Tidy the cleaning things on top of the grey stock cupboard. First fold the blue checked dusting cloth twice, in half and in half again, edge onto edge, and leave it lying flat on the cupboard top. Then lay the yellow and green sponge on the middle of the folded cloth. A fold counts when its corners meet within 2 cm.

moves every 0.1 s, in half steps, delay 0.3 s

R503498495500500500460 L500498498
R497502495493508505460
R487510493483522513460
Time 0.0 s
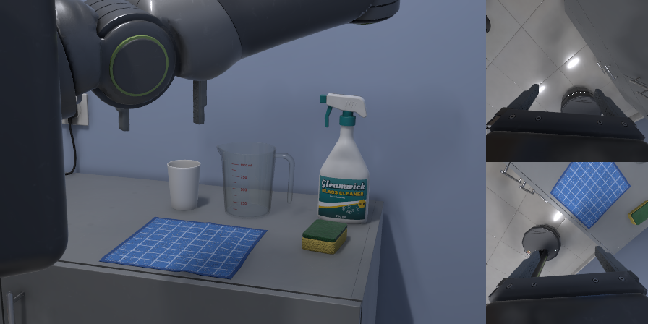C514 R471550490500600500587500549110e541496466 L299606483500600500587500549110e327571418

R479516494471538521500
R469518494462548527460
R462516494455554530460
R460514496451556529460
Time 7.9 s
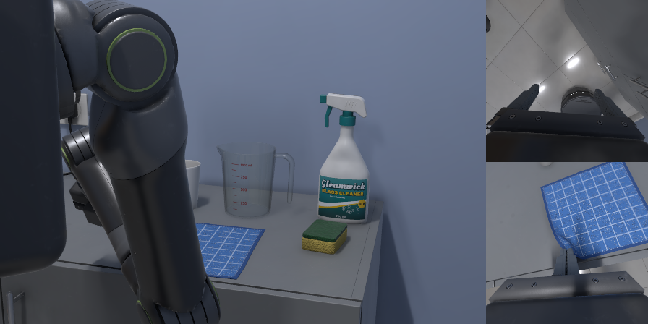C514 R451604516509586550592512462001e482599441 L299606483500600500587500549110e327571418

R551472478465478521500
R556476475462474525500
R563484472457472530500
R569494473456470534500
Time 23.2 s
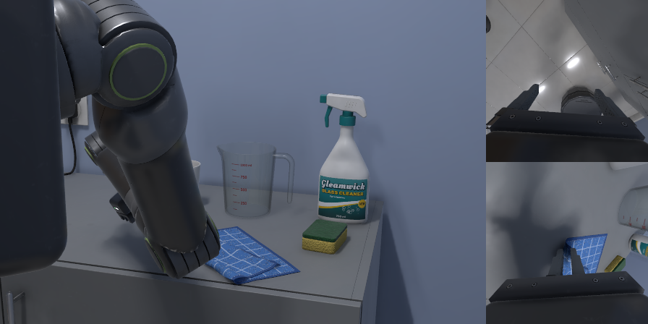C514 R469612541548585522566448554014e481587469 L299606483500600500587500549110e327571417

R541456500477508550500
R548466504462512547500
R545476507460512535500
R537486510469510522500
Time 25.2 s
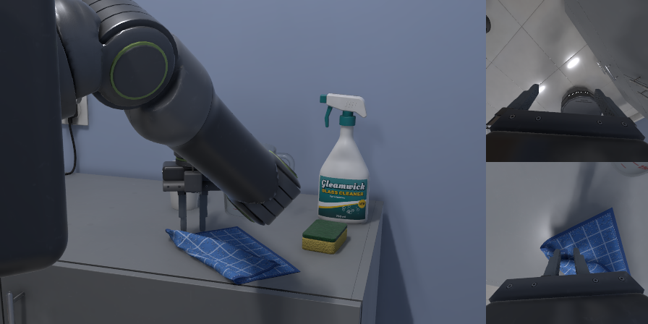C514 R479611542500600500600500509025e509569476 L299606483500600500587500549110e327571417

R497504485
R499506485
R500508490500500500494
R497504495
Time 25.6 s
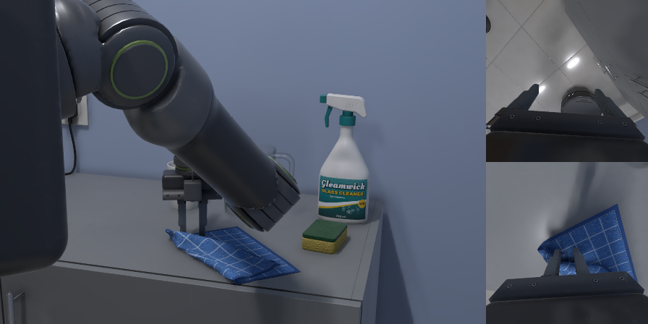C514 R478615541500600500600500509025e509571475 L299606483500600500587500549110e327571417

R493500496500500500490
R491500496500500500490
R493500496500500500490
R495500497500500500493
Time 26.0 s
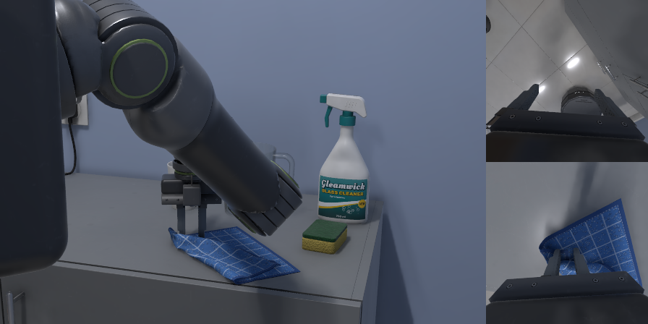C514 R478616539500600500600500509025e510572473 L299606483500600500587500549110e327571417

R493500496500500500493
R493500496500500500495
R493500496
R495500497
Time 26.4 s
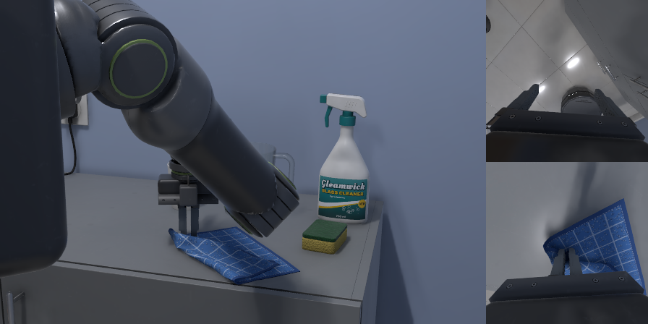C514 R477616539500600500600500509006e509572473 L299606483500600500587500549110e327571418

hold
hold
R498480498
R498458500
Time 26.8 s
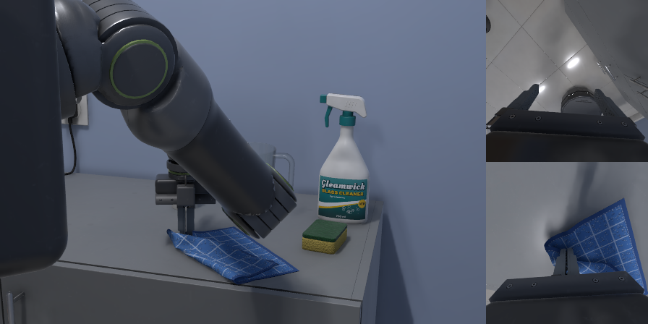C514 R475616539500600500600500509001e508573474 L299606483500600500587500549110e327571418

R499442504501496506500
R499434506503492513500
R502432509506488522500
R504432511507484526500
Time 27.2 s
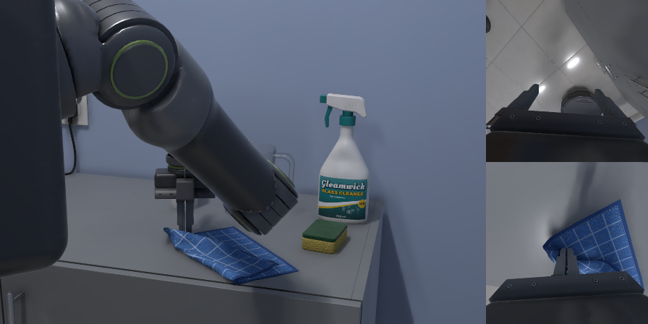C514 R475612539500600500600500509001e509571475 L299606483500600500587500549110e327571418

R509436516508482530500
R516446522512482531500
R529470528512482531500
R539494530512484531500
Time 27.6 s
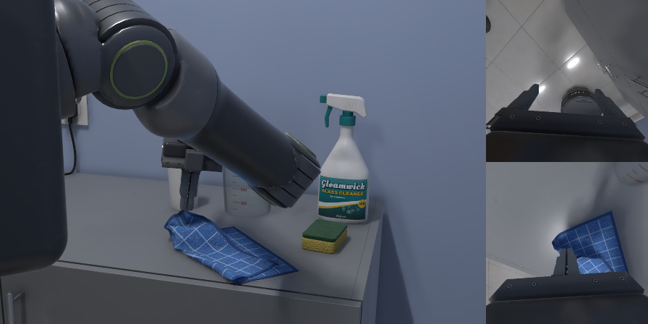C514 R476598542485599503597514518001e518561477 L299606483500600500587500549110e327571417

R543512531513486527500
R541524529514488523500
R534530523510490518500
R525530515507492514500
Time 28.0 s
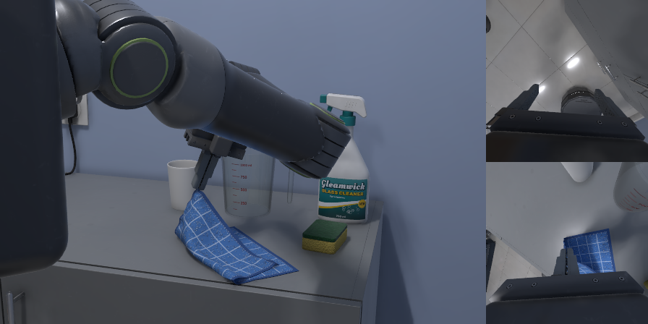C514 R481591548462592507588534532001e527550475 L299606483500600500587500549110e327571417

R513518507
hold
hold
hold
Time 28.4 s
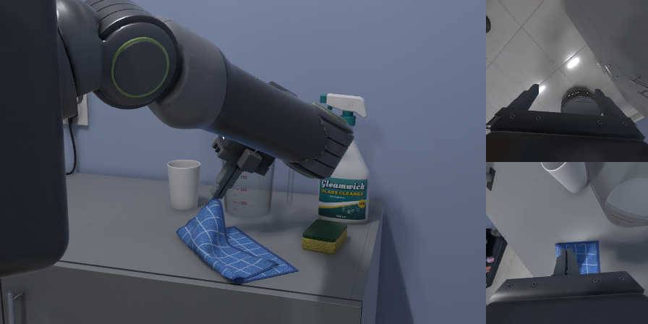C514 R489597554448585510579544542001e527551475 L299606483500600500587500549110e326571417

hold
hold
R505506503502498502500
R513514509503496505500
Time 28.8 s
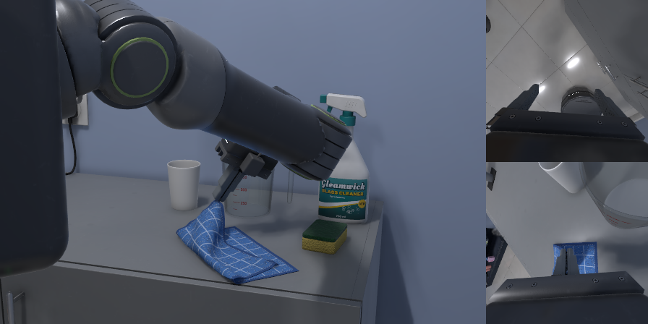C514 R490598554447584511579544542001e527551475 L299606483500600500587500549110e326571417

R514518509505496507500
R513518509504496509500
R513518509504496509500
R513520509505496507500
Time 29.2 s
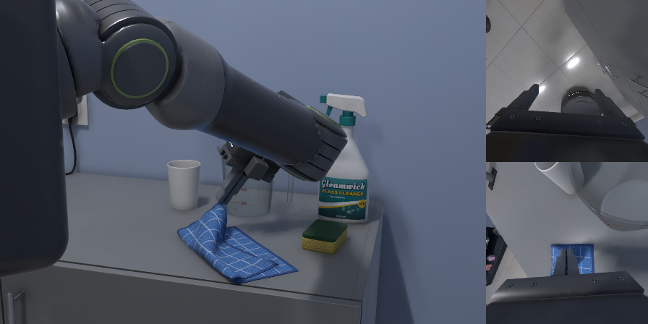C514 R492601556445583511577545545001e525552476 L299606483500600500587500549110e326571417

R511524506505496505500
R509524506
R507522504
R506520501
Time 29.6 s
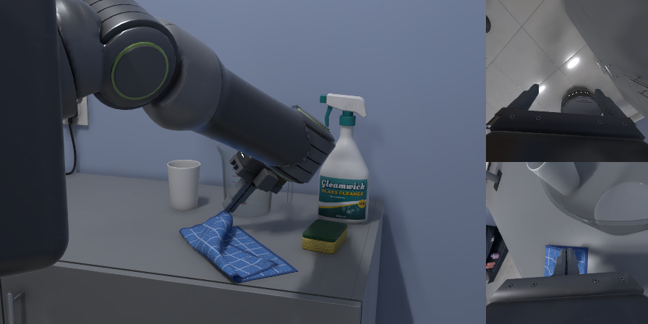C514 R495606559440579512573549548001e521553479 L299606483500600500587500549110e326571417

R504510499
hold
hold
hold
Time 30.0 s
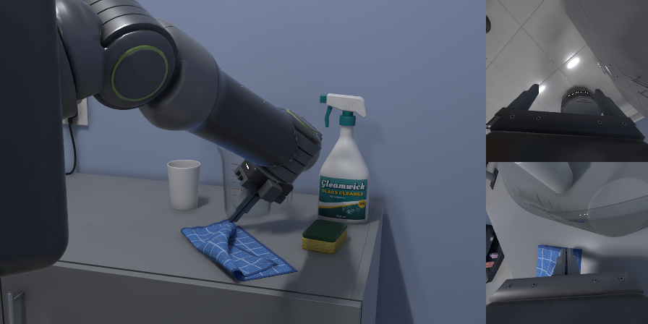C514 R496611560439578512572549549001e517554482 L299606483500600500587500549110e326571417

hold
hold
R497496495
hold
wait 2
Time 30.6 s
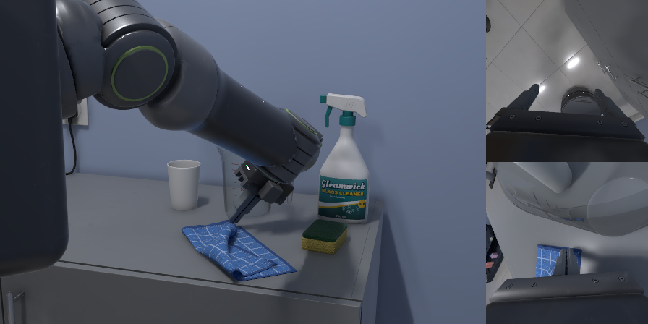C514 R497611560439579512572549549001e517554482 L299606483500600500587500549110e326571417

R492478490
R485458485
R480446480
R475444474
R469444471
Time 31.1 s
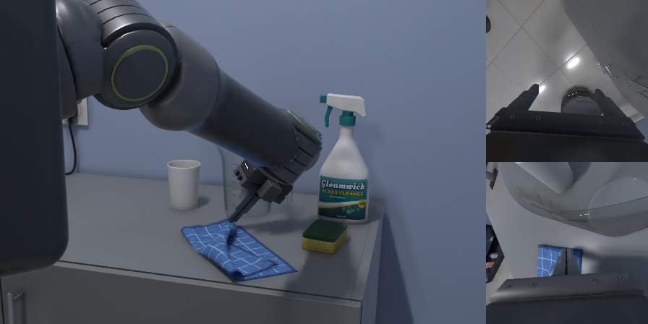C514 R496610560439579512572549549001e518554481 L299606483500600500587500549110e326571417

R465446470
R463448470
R465450470
R472454476
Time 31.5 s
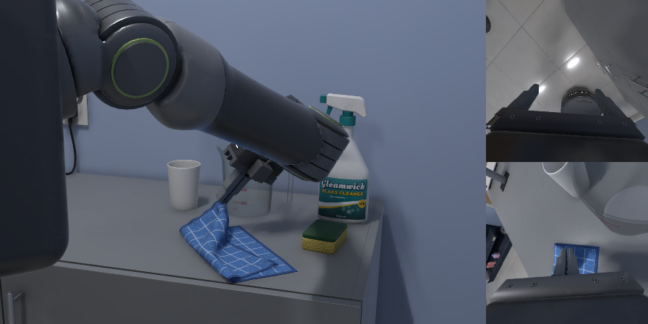C514 R490598555440579512573548549001e527551475 L299606483500600500587500549110e326571417

R483462484
R502484498
R522506511
R529518518
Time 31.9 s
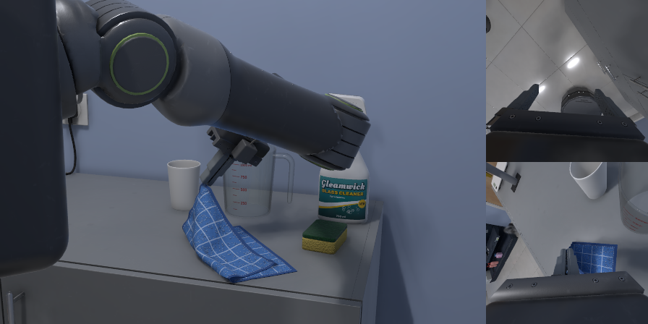C514 R483588550440579512573548549001e533546471 L299606483500600500587500549110e326571417

R531524519
R529526518
R527528518
R525530517
